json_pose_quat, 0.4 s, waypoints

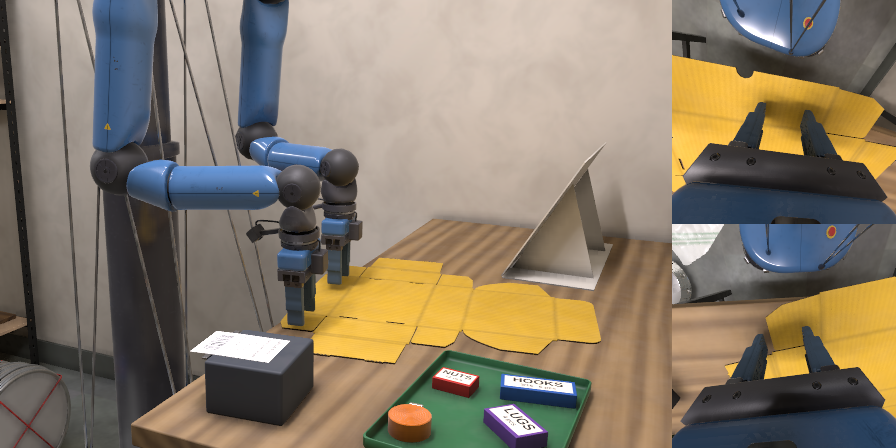R 335 -141 30, -1 9 -100, -14 99 9, 50. L 301 96 27, 0 0 -100, -14 99 0, 50. Base. Camera 851 -1165 454, -39 89 -23, 91 41 1
{"right": {"position": [0.335, -0.141, 0.030], "rotation": [0.003, 0.070, -0.997, -0.044], "gripper": 0.050}, "left": {"position": [0.301, 0.096, 0.027], "rotation": [0.001, -0.070, 0.998, 0.000], "gripper": 0.050}, "base": [0.000, 0.000, 0.000]}

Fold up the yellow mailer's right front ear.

{"right": {"position": [0.334, -0.140, 0.019]}, "left": {"position": [0.301, 0.095, 0.010]}}
